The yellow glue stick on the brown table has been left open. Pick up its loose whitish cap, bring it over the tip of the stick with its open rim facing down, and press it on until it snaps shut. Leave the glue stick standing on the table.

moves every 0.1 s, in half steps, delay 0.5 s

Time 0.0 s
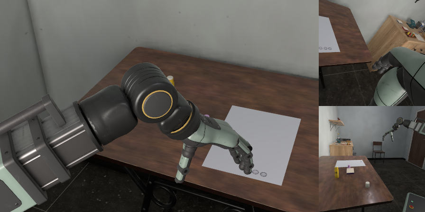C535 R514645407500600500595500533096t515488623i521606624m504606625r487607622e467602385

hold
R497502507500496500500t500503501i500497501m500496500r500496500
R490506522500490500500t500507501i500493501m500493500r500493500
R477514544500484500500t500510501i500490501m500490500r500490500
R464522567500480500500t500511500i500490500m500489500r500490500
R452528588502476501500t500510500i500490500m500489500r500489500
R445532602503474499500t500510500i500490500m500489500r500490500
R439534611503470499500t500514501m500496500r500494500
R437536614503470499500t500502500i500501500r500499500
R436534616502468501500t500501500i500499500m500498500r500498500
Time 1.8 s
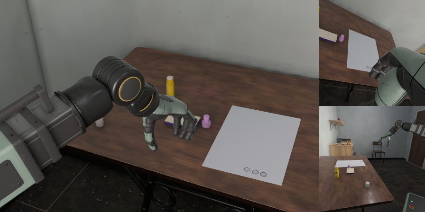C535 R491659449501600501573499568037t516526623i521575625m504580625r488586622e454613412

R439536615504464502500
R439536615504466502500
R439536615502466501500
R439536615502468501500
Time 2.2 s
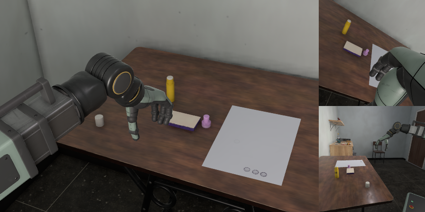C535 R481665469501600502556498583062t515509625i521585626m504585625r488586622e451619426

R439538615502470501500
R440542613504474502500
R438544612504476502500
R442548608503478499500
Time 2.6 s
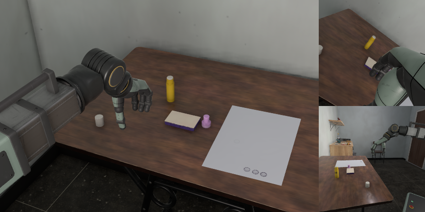C535 R471671486500600503540497592062t515508625i521585626m504585625r488586622e449622437

R445550602502482501500
R453548591502488501500
R460542576
R469534556
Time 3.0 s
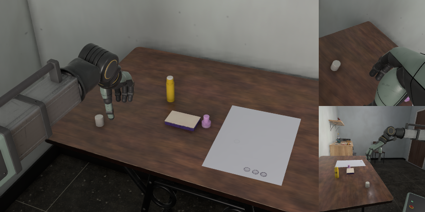C535 R459679508500600503521497598062t515508625i521585626m504585625r488586622e444630459

R479526541
R487516523
R495506511
hold
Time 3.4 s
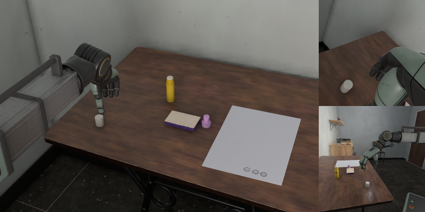C535 R450686524499600504512496599062t515508625i521585626m504585625r488586622e441635471

hold
hold
hold
R504496497
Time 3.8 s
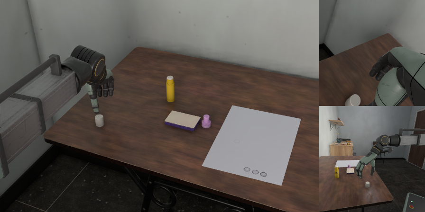C535 R445692533499600504511496599062t515508625i521585626m504585625r488586622e438640479

hold
R504496497
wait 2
R500510496t500502500i500499500m500498500r500498500
R499526493t500506500i500495500m500495500r500494500
R497544488t500509500i500492500m500491500r500491500
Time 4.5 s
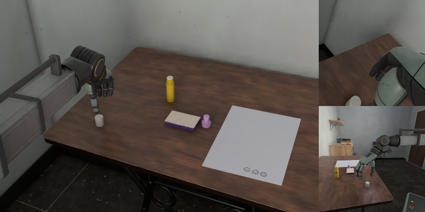C535 R445692533499600505511496599062t515508625i521585626m504585625r488586622e438640480

R497552488t500511500i500489500m500489500r500490500
R498554490t500511500i500489500m500489500r500489500
R499546493t500510500i500489500m500489500r500489500
R500538496501498498500t500510500i500489500m500489500r500489500
R502526496t500510500i500494500m500495500r500495500
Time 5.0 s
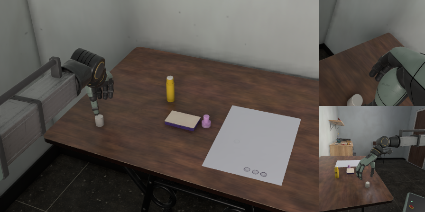C535 R445696532499600504511496599053t515513625i521581626m504580625r488580622e437643479

Rt500504500i500494500m500495500r500495500
R503506499t500500499i500498499m500499500r500496500
Rt500504498i500494498m500498499r500494500
Rt501511497i500493498m500498499
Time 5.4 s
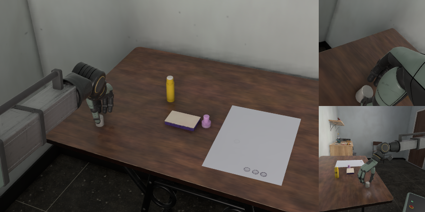C535 R445704531499600505511496599027t515526625i521567626m504566625r488567622e437651478

R501498498t502515496i500492498m500497499
hold
Ri499490497m500497499r500499500
Ri499489497
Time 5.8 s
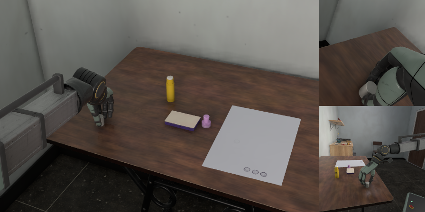C535 R445706531500600505510495599020t515528624i521564625m504562625r488561622e437653478

Rr500499500
hold
hold
R503482499
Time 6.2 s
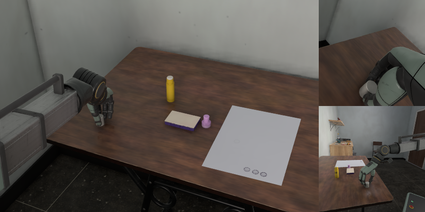C535 R445706531500600505510495599017t515531624i522564626m504561625r488558622e437653478

R504464500
R511434505
R522414510
R540396519
R558394527
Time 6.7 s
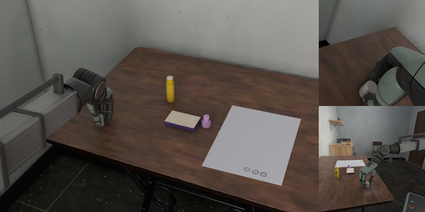C535 R445706531500600505510495599017t515531624i522564626m504561625r488557622e437652478

R581410538501500503500
R600432550
R615456556
R619472561
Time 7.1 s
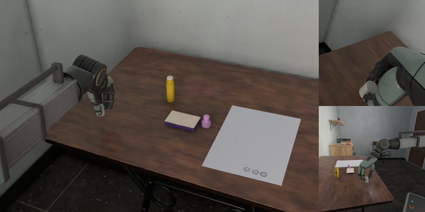C535 R447695532500600505510495599017t515531624i522564626m504561625r488557622e438645478

R621486562
R622494560
R615498556503500499500
R604500551
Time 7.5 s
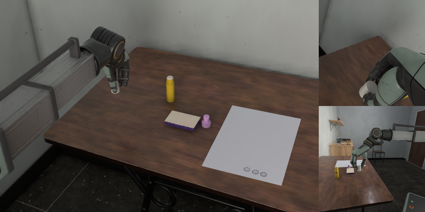C535 R463680541499600505510495599017t515531624i522564626m504561625r488557622e454630488

R586506543
R571514533
R549518523
R533518514
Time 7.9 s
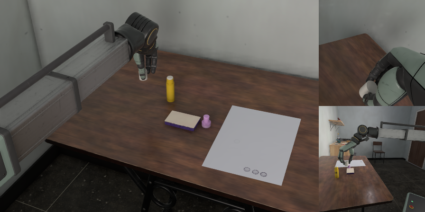C535 R481679550498600505510495599017t515531624i522564626m504561625r488557622e468629496

R519510507t503512497m500497499
R508504502
hold
hold
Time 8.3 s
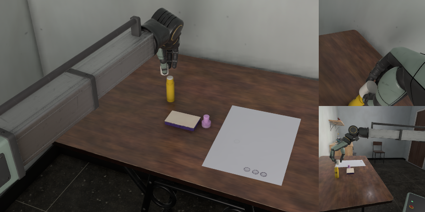C535 R496680558499600506510494599017t515531624i522564626m504561625r488557622e483630505

hold
hold
R500498500
R498498499
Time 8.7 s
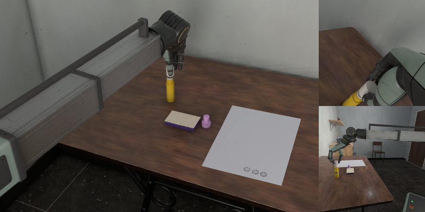C535 R499682559499600506510494599017t516531624i522564626m504560624r488557622e487633507

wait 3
R503500499501500503500
R503504499500500504500
R503510499
R500514500
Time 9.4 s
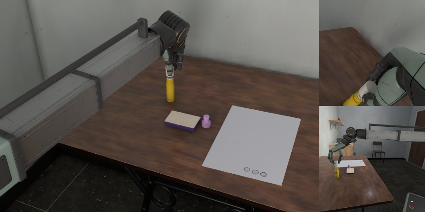C535 R499683559499600506510494599017t516531624i522564626m504560624r488557622e487633507

R500516500
R501514498
R501508498
hold
hold
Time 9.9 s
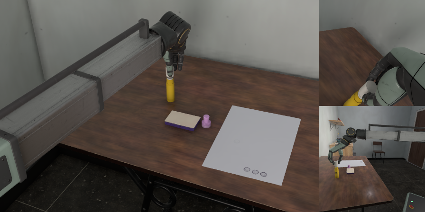C535 R499683559497600506510494599017t516531624i522564626m504560624r488557622e488634507

hold
R501510498t501506498i499494498m500499499
R501520498t500499500i500499500m500499500
R501520498i500501500m500501500r500501500
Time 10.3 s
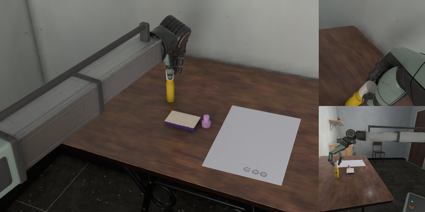C535 R499686559497600506510494599017t516531624i522564626m504560624r488557622e488636507

hold
Rt501500500i500501500m500502500r500502500
Rt500499500i500501500m500502500r500502500
R501494498t500495500i500505500m500506500r500506500
R501488498t499491500i500508500m500510501r500511500
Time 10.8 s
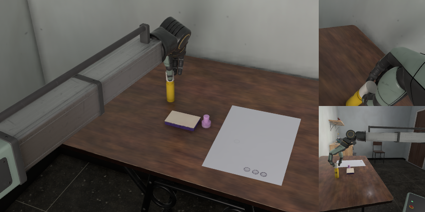C535 R499688559497600506510494599019t516529624i521564626m504560624r488557622e488638507

R500480496t499490500i500510500m500513501r500513500
R501474494t500489500i500510500m500513501r500512500
R497470488t500493500r500511500
R497472479
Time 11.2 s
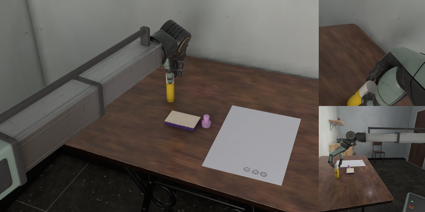C535 R499689559497600506510494599021t516528624i522566626m504562624r488559622e488639507

R492482470t500499500
R493492463
R493500468
R496506476
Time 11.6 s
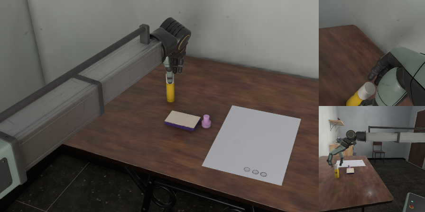C535 R499687559497600506510494599043t515518624i522576626m504575625r488572622e488637507

R497510488
R501514494
R501518498
R501524498i499500499
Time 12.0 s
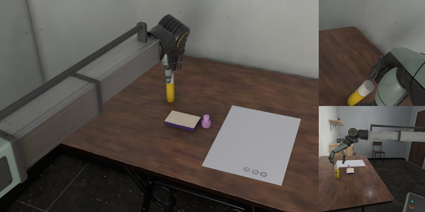C535 R497684555497600506510494599051t515514624i522580626m504579626r488579622e486634503

R501528498497500501500
R502532496i499499500m501499501
hold
hold
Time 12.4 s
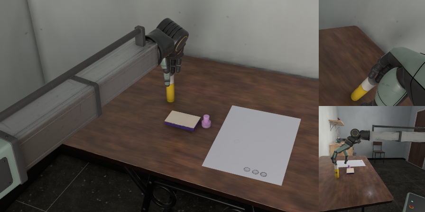C535 R497685552497600507510494599051t515514624i522580626m503580625r488579622e486635500

Rm501499502
Ri499498500
Rm501499503
hold
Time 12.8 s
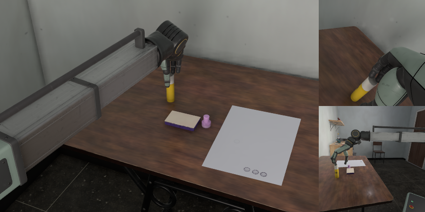C535 R497685552498600509510492599051t515514624i521580625m503580624r488579622e485636499

R503522499m502499503
R501516498i499497501
R501510498m501499503
R500504500m501499503
R500500500
R500492500i500500499
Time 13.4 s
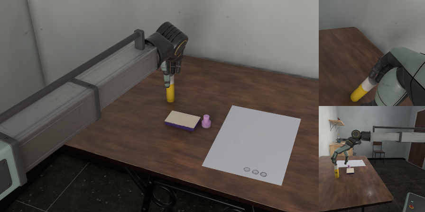C535 R497685552498600509510491599051t515514624i521580625m504580624r488579622e485637499

R501480498i500502499
R500464496m500500501
R501446485m499500499
R498438472m499501498
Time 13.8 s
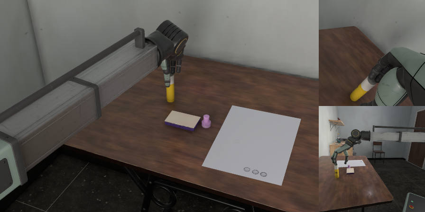C535 R497684552498600508510493599049t515514624i520577626m505579626r488579622e485635499

R498444471
R499456478
R501474489
hold
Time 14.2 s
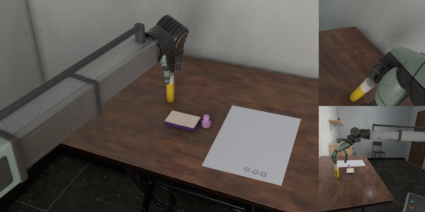C535 R497681552497600506510494599050t515514624i521579625m505579628r488579622e486633500

hold
hold
hold
hold
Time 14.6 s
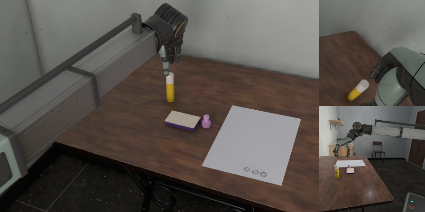C535 R496672548497600506510494599051t515514624i521579625m504580626r488579622e485624496

hold
hold
hold
hold
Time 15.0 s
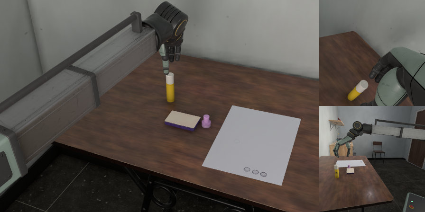C535 R496672548497600506510495599051t515514624i521579625m504580626r488579622e485623496

hold
hold
hold
hold
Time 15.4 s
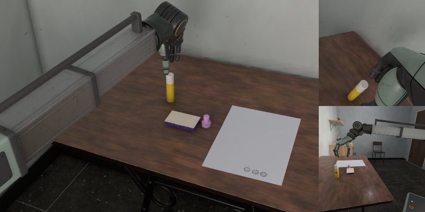C535 R496672548497600506510495599051t515514624i521579625m504580626r488579622e485623496

done
